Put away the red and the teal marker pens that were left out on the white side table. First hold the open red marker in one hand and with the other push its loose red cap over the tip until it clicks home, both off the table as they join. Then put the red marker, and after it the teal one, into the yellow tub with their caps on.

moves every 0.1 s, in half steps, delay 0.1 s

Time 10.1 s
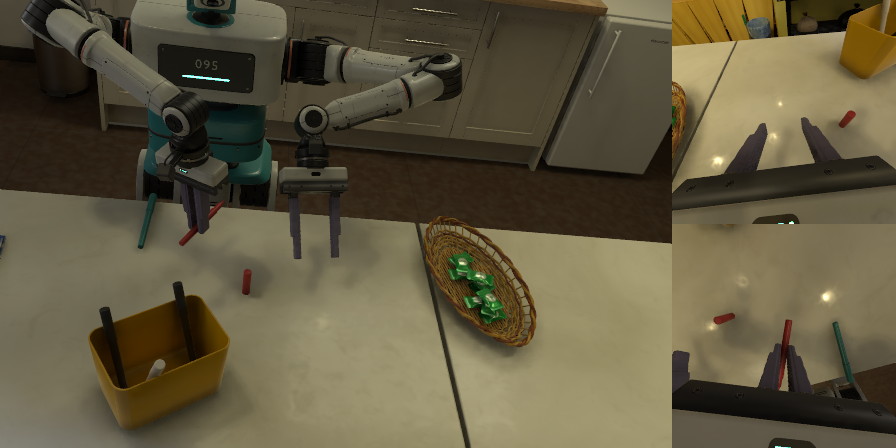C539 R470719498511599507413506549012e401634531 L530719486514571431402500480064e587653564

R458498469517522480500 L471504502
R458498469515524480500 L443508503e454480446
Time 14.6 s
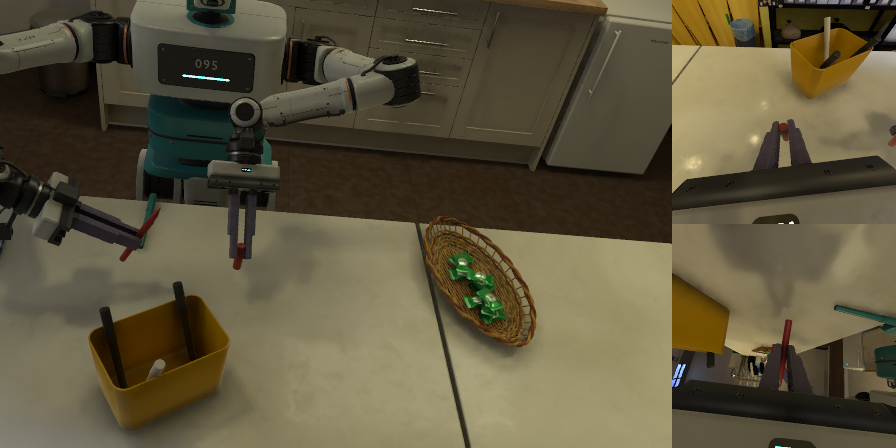C539 R448710477586550513485500599011e358663535 L493711475505571429403488481015e560647540

L451414505496500524500e498470514
L448414506496500524500e494470511
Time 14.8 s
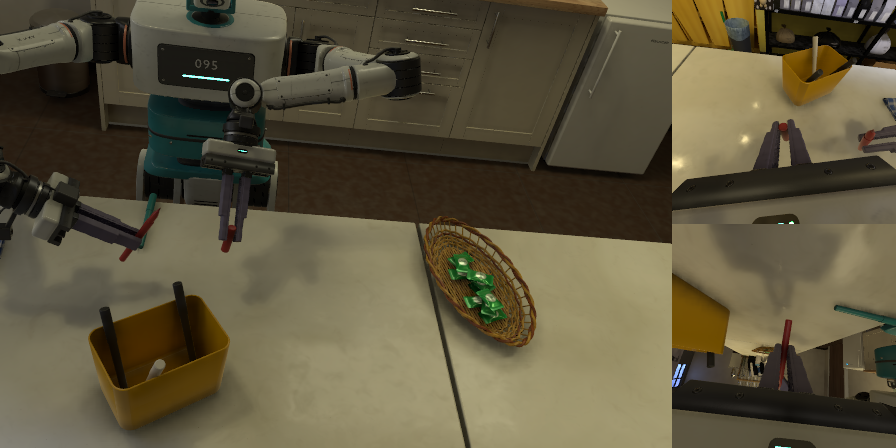C539 R448711476586550513485500599011e358663535 L487701475499570429404478481015e560644541

L446416506496500524500e493474509
L449420504496500524500
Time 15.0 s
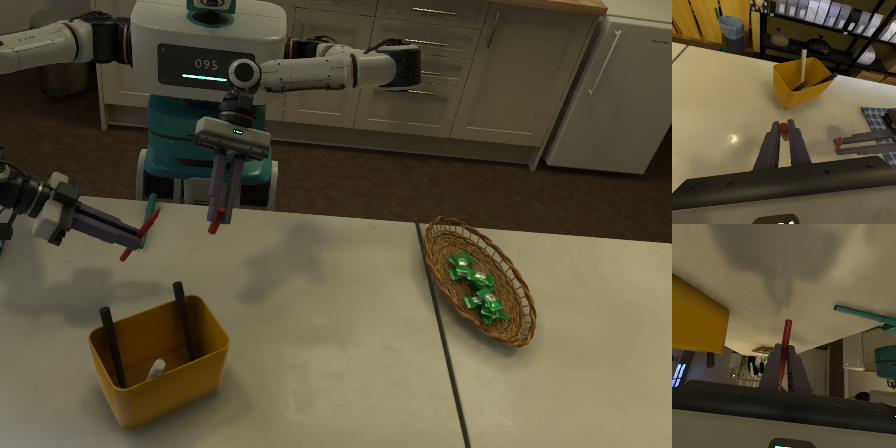C539 R448710477586550513485500599011e358663535 L481691476492569428407470481015e560641543

L447430504496500524500
L441458503497502520500
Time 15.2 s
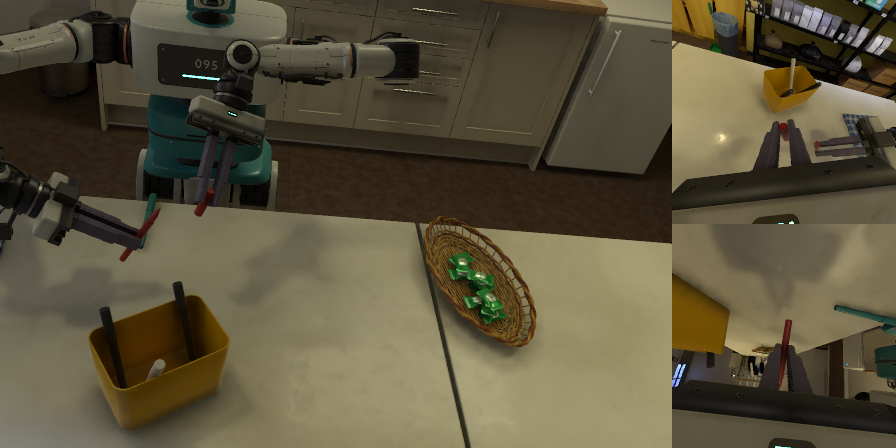C539 R448711477586550513485500599011e358663535 L476683476486567427410461481015e558638543

L439488499498500516500
L452506497498500512500
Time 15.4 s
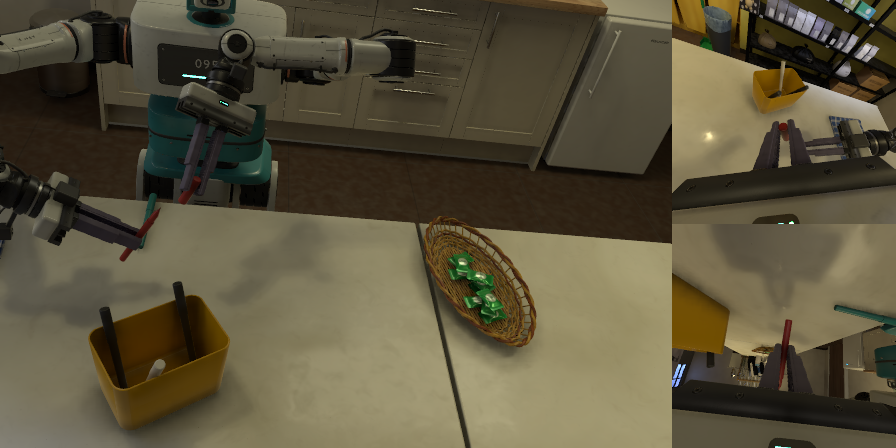C539 R448710477586550513485500599011e358663535 L469679477481565426413455482015e556637543

L470512497
L486508498497500504500
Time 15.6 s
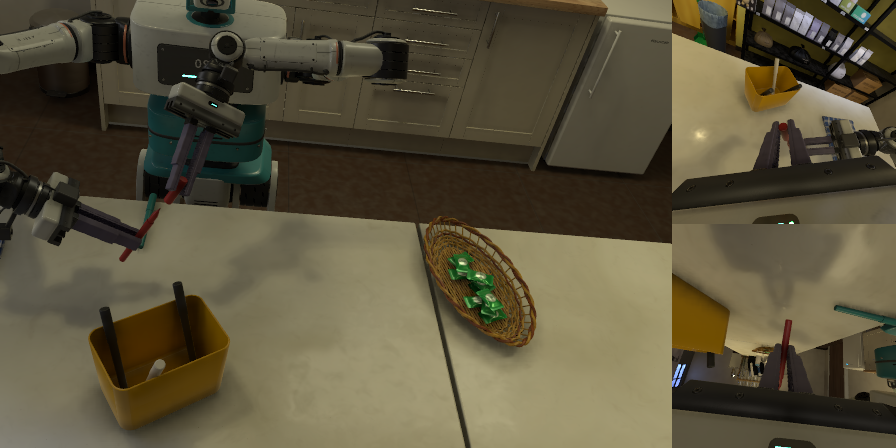C539 R448711476586550513485500599011e358663535 L464680476479564426415451482015e552638541

hold
L500500500500502500500
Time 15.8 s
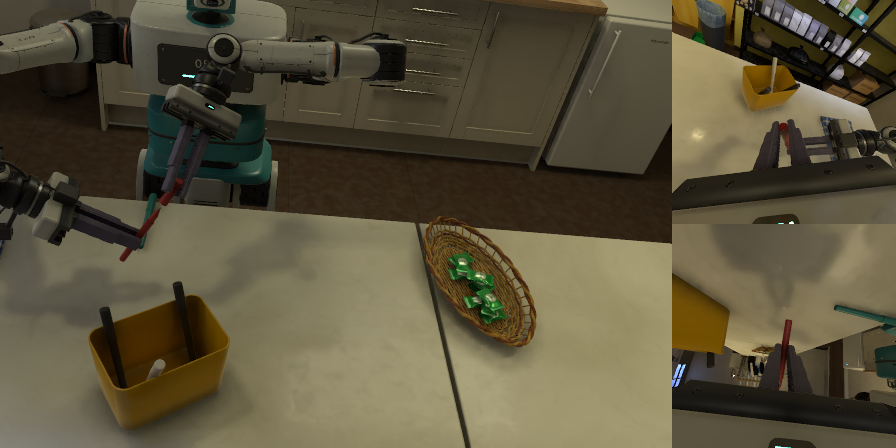C539 R448711477586550513485500599011e358663535 L463681476479563425415450482015e551638540

hold
hold
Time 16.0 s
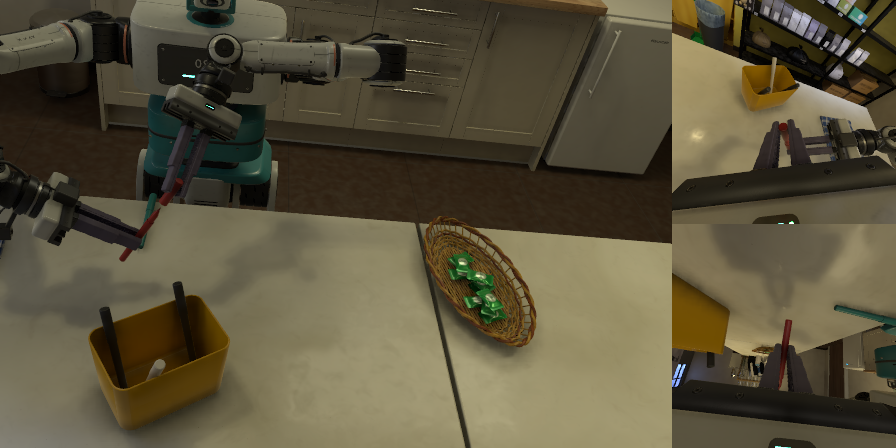C539 R448710476586550513485500599011e358663535 L463681476478563426415450483015e552638540

L498506500
L496510499
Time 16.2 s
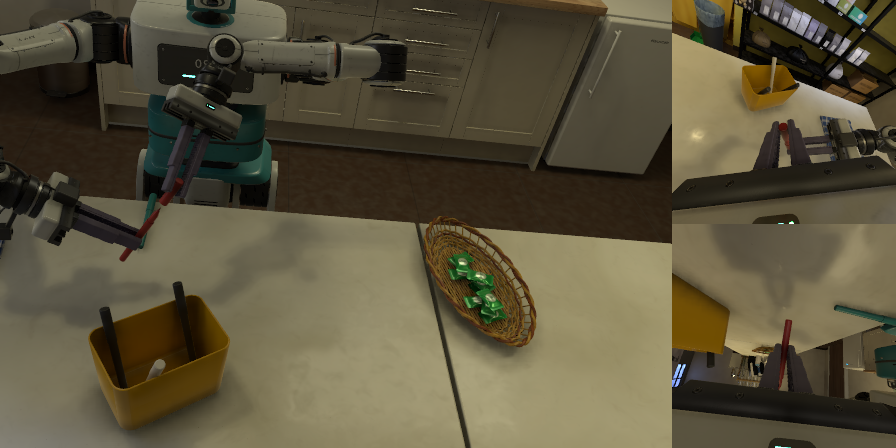C539 R448710477586550513485500599011e358663535 L463681476478563426415450483015e552638540

L492518499
L488526498
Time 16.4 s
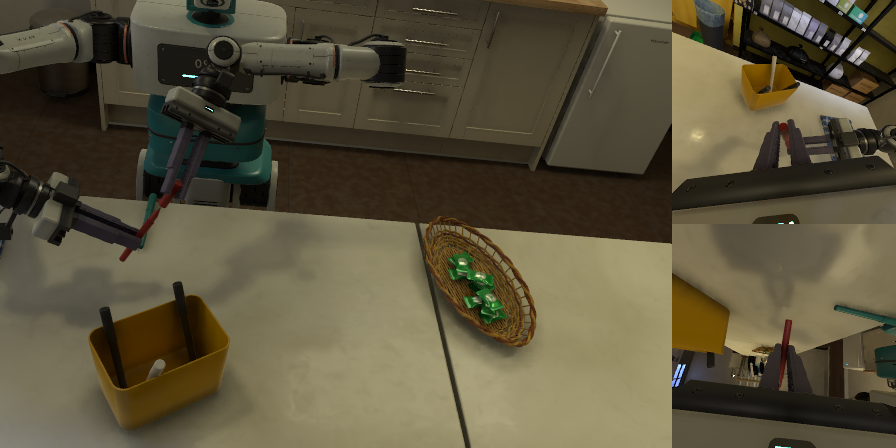C539 R448711476586550513485500599011e358663535 L462682476478563426415450483015e551639539

L484530498
L482532497
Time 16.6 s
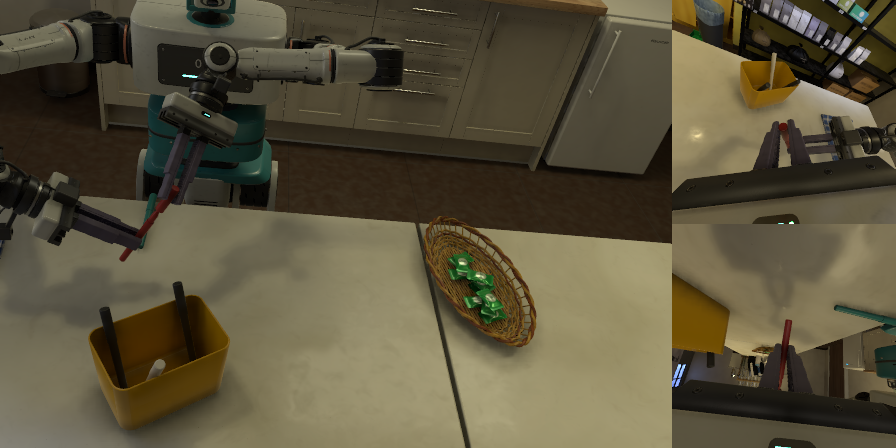C539 R448711476586550513485500599011e358663535 L461686476478563426415450483015e550640538

L482530497
L486526498
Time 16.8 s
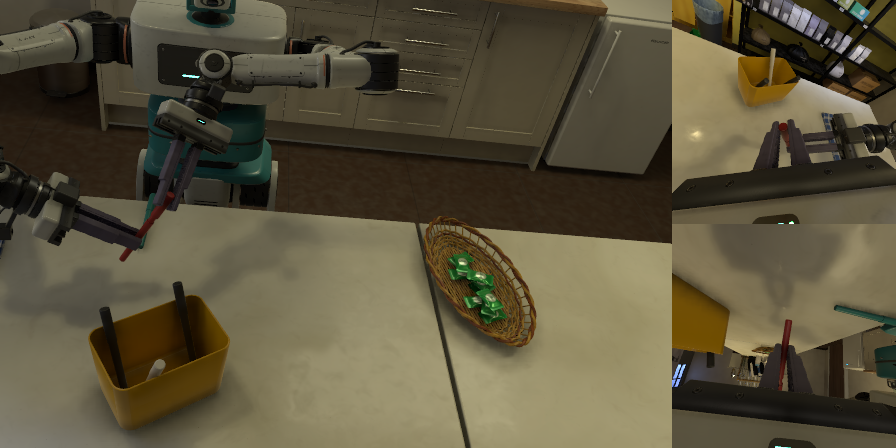C539 R448711477585550513485500599011e358663535 L459689475478563426415450483015e548641537

L488524498
L488522500
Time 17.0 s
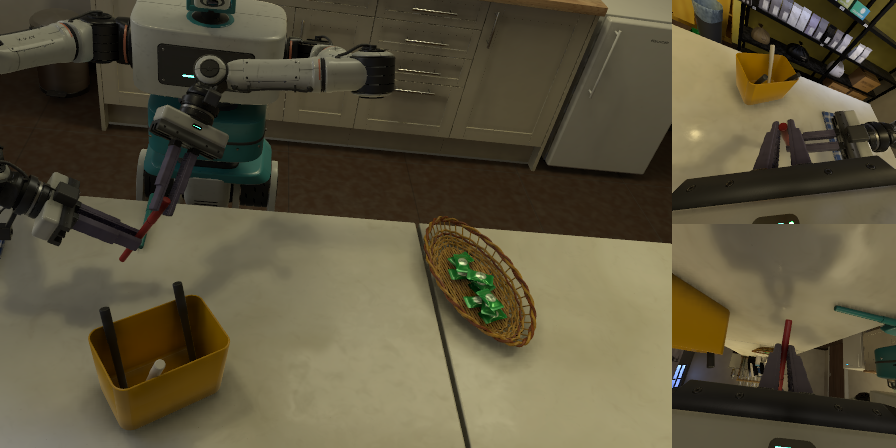C539 R447711476585551512485500599011e358663535 L457692475478563426415450483015e547642536

L488522500
L490520500
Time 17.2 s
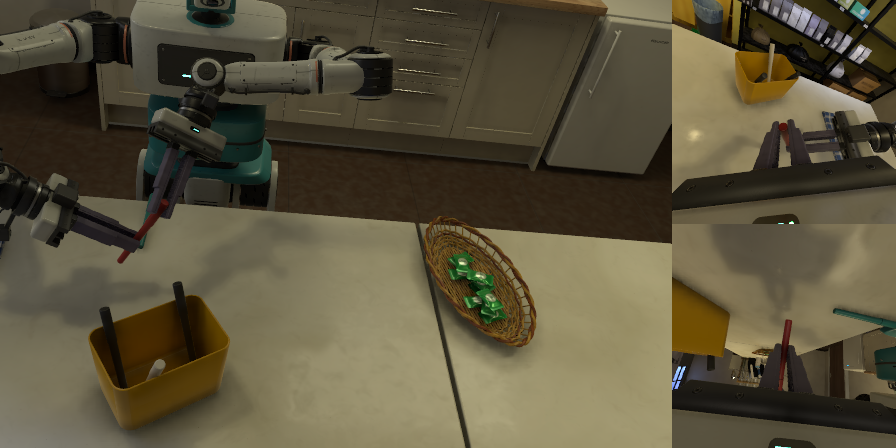C539 R447712476585551512486500599011e358663535 L457693475479563425415450483015e545643535

L496512501e494498499
L502502502e499492504
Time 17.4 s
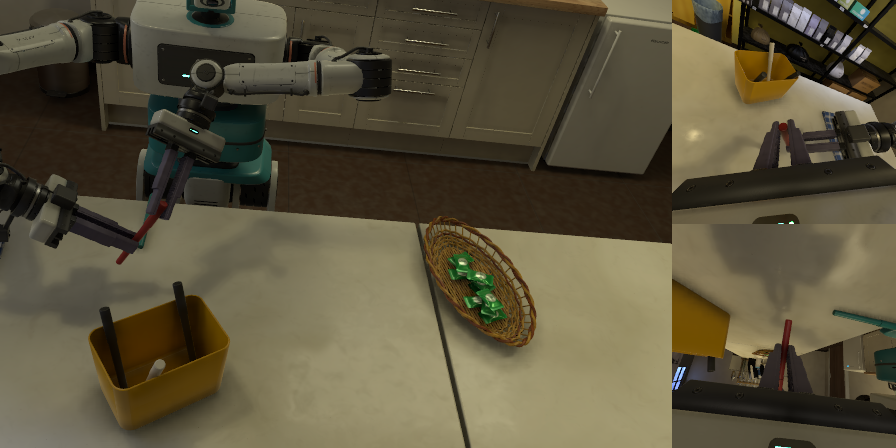C539 R446713476585552512486500599011e358663535 L456693475478563425415450483015e545643535

L504496503
L504494503
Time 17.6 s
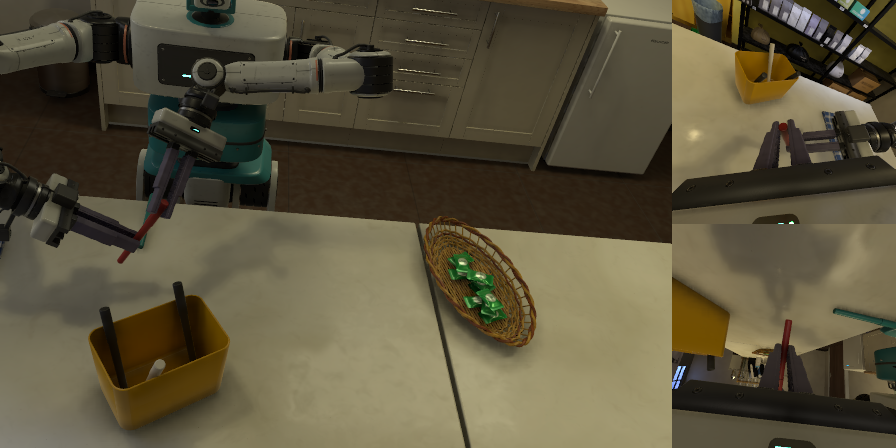C539 R447712476585551512486500599011e358663535 L457692475478563425415450483015e545642535

hold
L500500500
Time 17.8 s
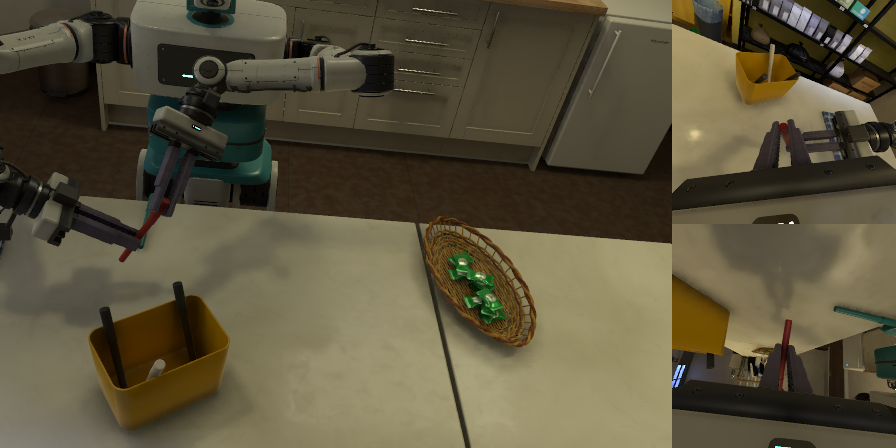C539 R448711477585551513485500599011e358663535 L457692475478563426415450483015e546642536

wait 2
R502498500500500500522 L500502502502500500507
hold
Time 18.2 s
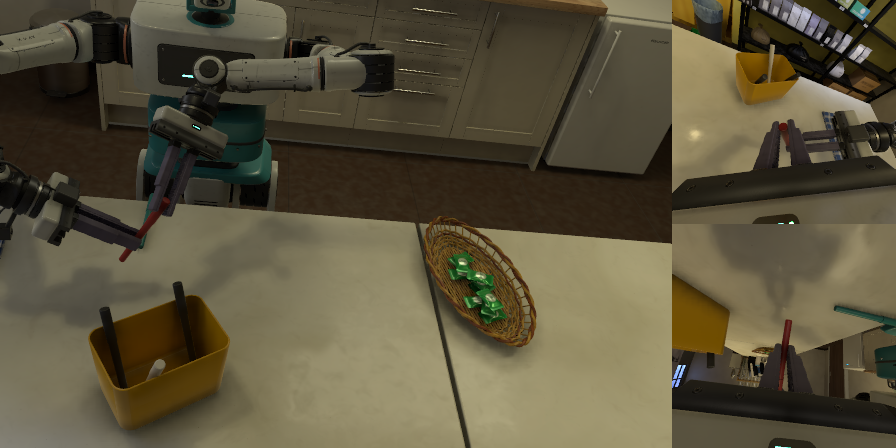C539 R448711476585551512485500599011e358663535 L457692475478563426415450483015e546642536

hold
hold
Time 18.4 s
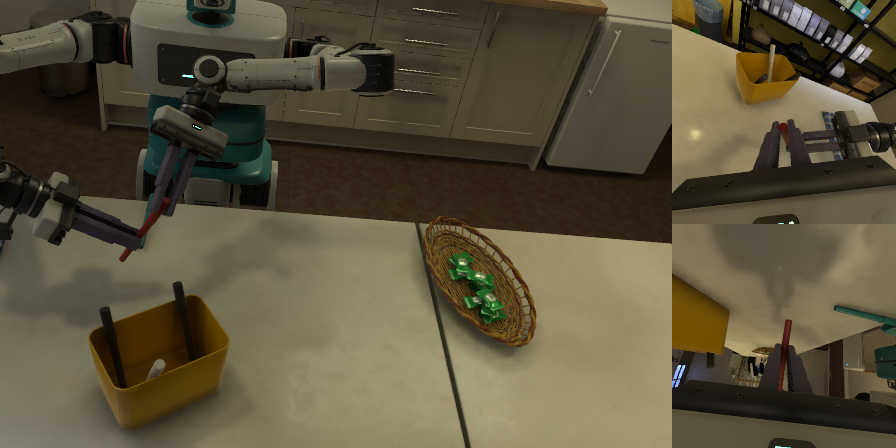C539 R448711477585551513485500599011e358663535 L458691475478563426415450482015e546642536

L500502500500500500500
hold
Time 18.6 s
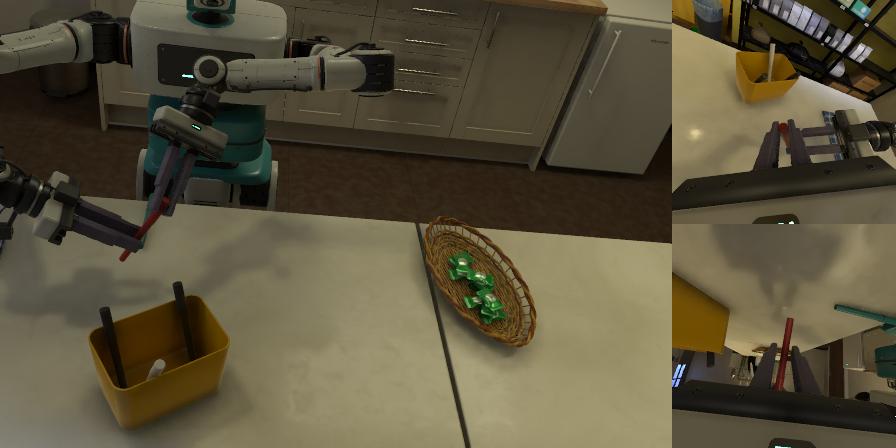C539 R448710477585550513485500599034e358663535 L457692475478564426415450482015e546642536

R496500499
R490496498500498500500
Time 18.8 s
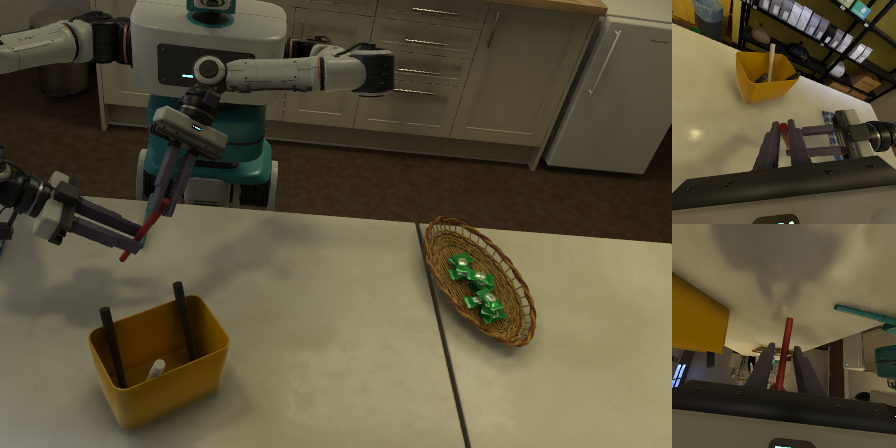C539 R448710476585550512485500599033e358663535 L457692475478563426415450482015e546642536

R482490499500496500540
R473488502498490502540 L511496496500500498500
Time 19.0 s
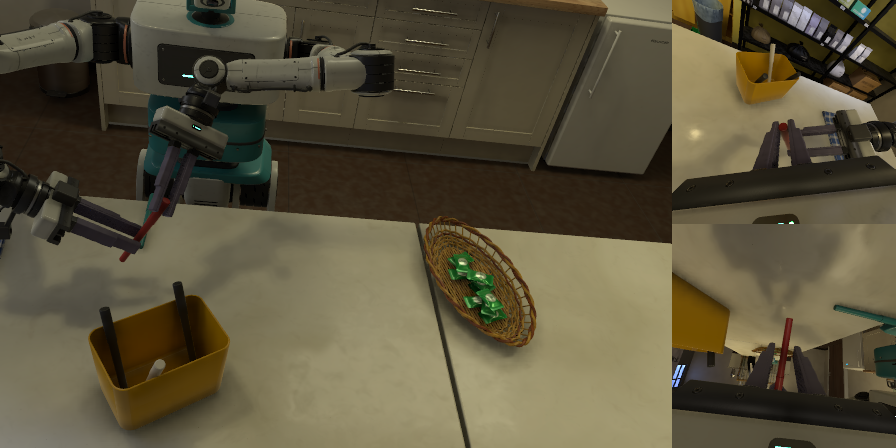C539 R447710476585550513485500599033e358663535 L457692475478563426415450482015e546642536

R469490507495482505540 L524492488499502496500
R481500515493476507540 L547482471499502494500
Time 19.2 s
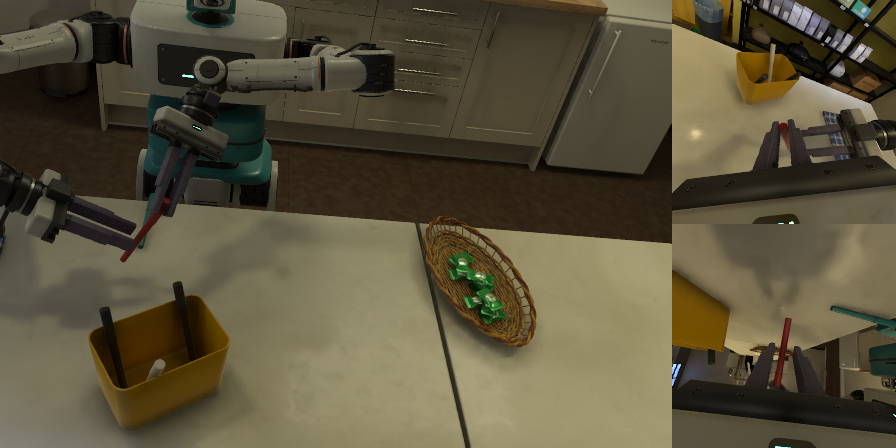C539 R444708477585551516481501598033e358663535 L458692475479564426415451482015e547642536

R495510521491470507540e531494481 L565468457497504491500
R500516526491466509526 L575458447498504488500
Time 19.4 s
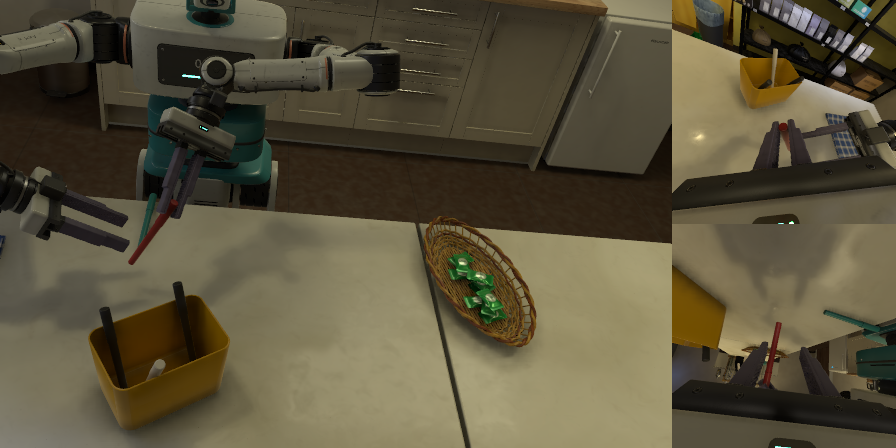C539 R441708478582554522472503596070e360662533 L463690472480564426413453483015e550642537

R504518529491466509500 L578456443498504486500
R504520529491466509500 L578454443496504487500
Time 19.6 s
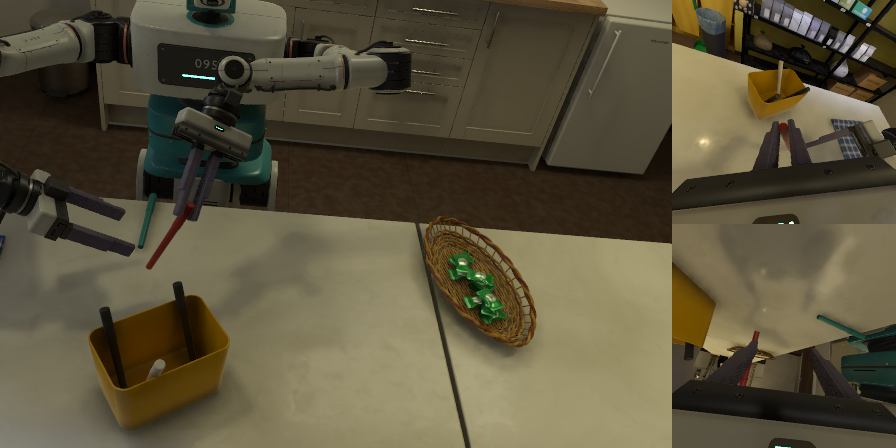C539 R441710481577557530460506591096e364662531 L472685466481564425411457485015e555641540

R502520527491466509500 L580452443496504487500
R502518527491466509500 L580452442496504485500
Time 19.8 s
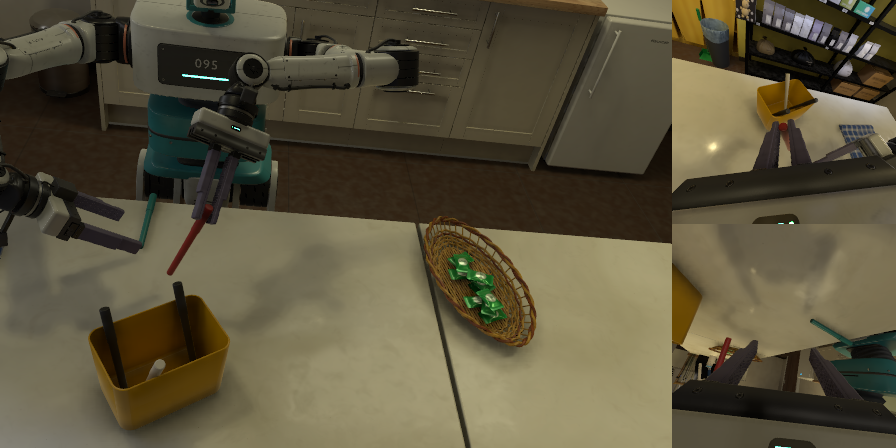C539 R442712484570561537448508585096e368662529 L480680460483564425409461487015e560641542

R502520527491466509500 L580454442496504485500
R500520526491468509500 L580454442496504485500
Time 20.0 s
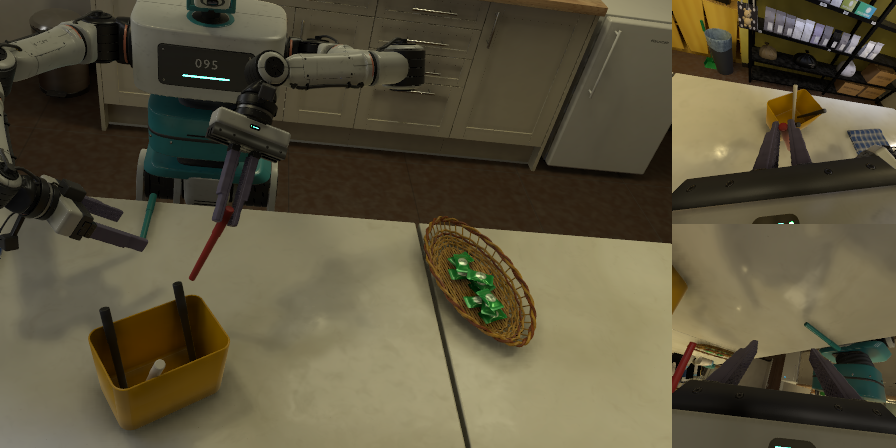C539 R442714487563564544437509577096e372662527 L489675453485564425406466490015e562641544

R500520526491468509500 L578454441496504487500
R500518524491466509500 L568458442496504487500
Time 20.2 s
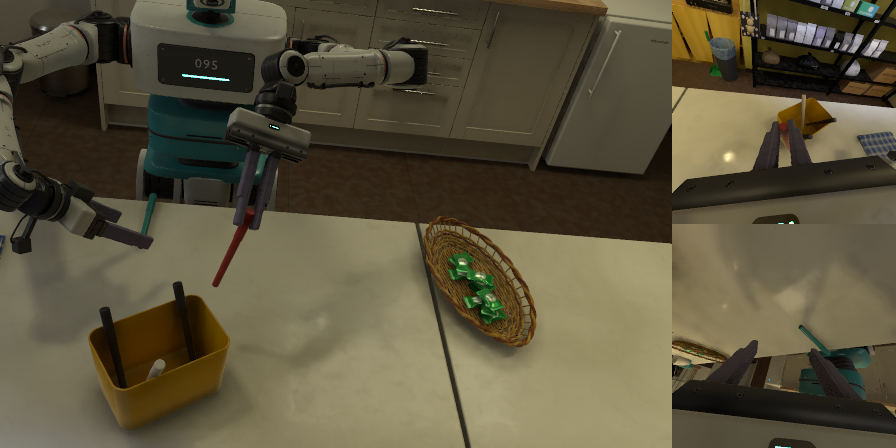C539 R442716490555568549428509568096e376662526 L498670447487564424405471492015e563641545

R501518522491466509500e536488491 L552466441496504487500
R501518522491466509500 L511482441496504489500
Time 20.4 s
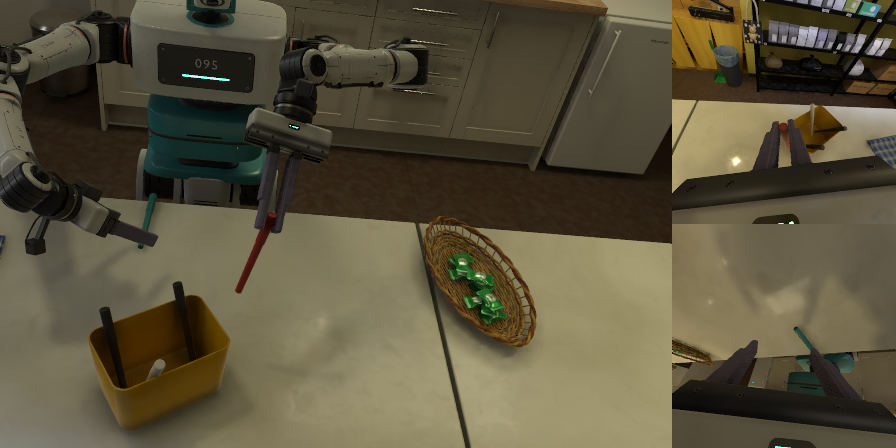C539 R442718493546571553419509558096e379661525 L506665440489564424403476494015e563641545

R498518524491466509500 L468496443495502491500
R498518524491466507500 L438508444497500493500
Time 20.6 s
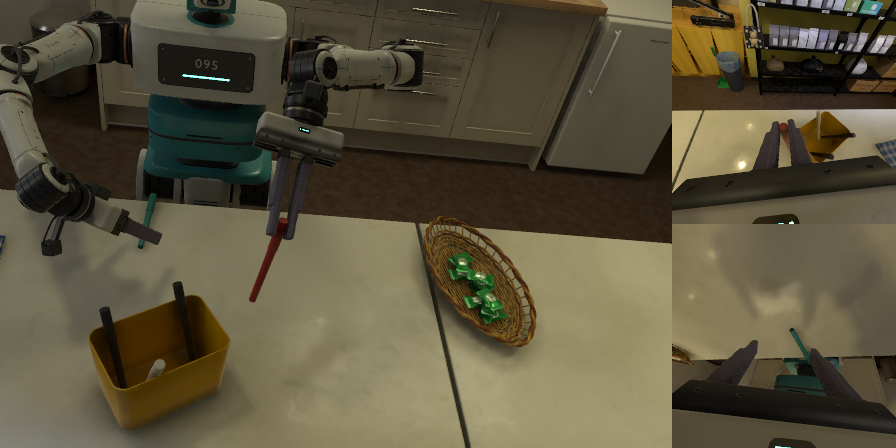C539 R442721496536575556412508546096e383660524 L509663433490564423402479496015e559641542

R499518522491466507500 L427516448497500495500
R501518520491468509500 L441514463497500495500
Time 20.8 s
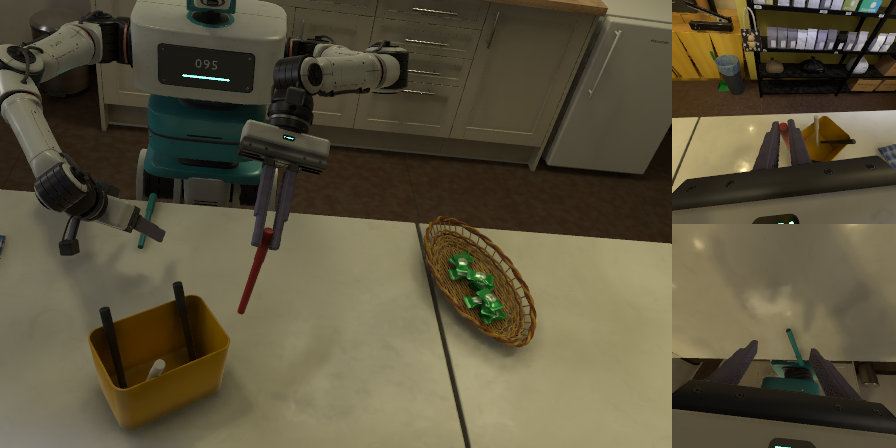C539 R442723498527578557406507534096e385659523 L502663427492563423402482496015e550641538

R501518522491468509500 L463508478
R501516520491468509500 L483504491
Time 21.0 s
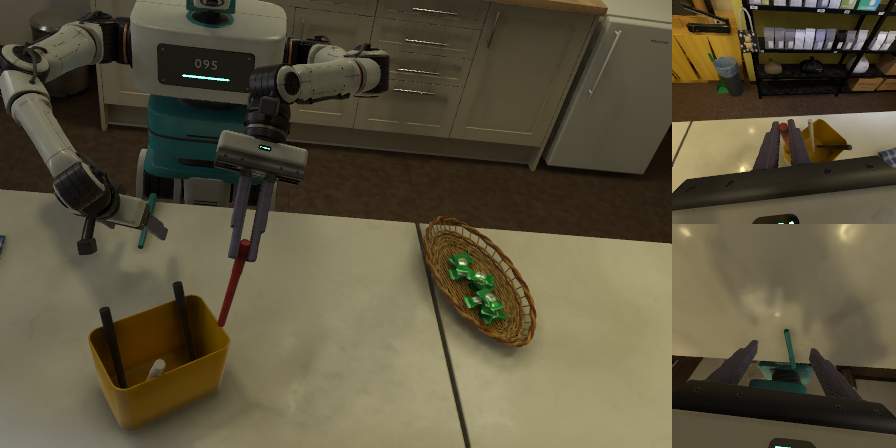C539 R442725501517581557402505521096e388658523 L496665423493563423401484496015e542642534

R499514518491470507500
R500510512493478505500e516486500 L500500500500502500500
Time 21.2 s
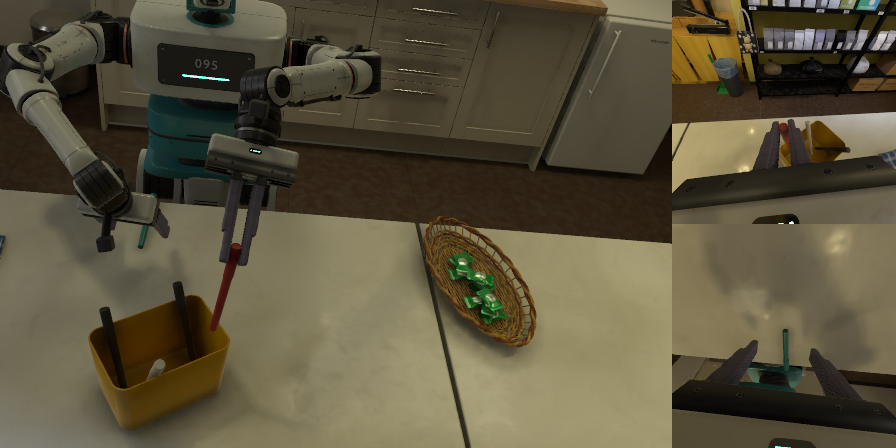C539 R442727503507583555400503508096e390658523 L493665421493563422401484496015e540642534

R501506508497488504500
R499504504500494502500 L498500500
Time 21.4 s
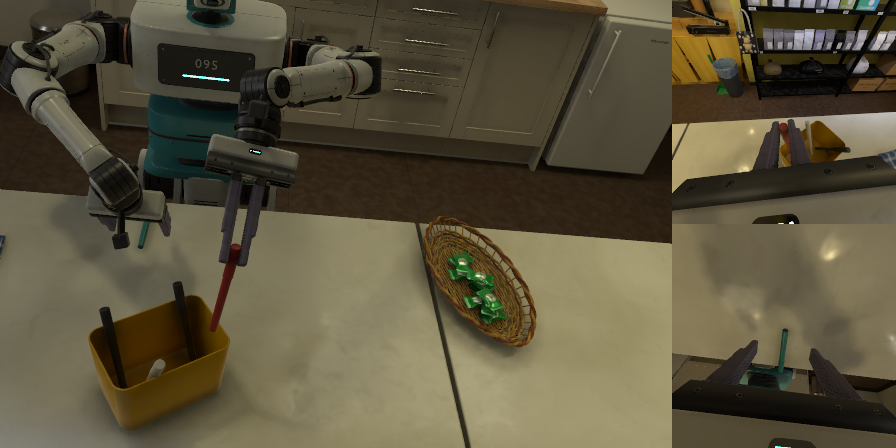C539 R442728504500585553400501499096e392656523 L493666421492563422401484497015e540642534

hold
R500500500
